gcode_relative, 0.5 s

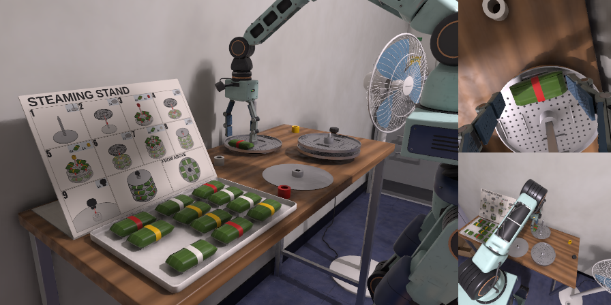R 616 -57 67, 0 0 -100, 99 -16 0, 96. Base. Camera 11 917 379, 53 -79 -31, -83 -56 1

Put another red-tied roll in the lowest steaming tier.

G91 G1 X-43.4 Y88.6 Z25.2 A1.5 B-0.7 C-17.8 S95.9
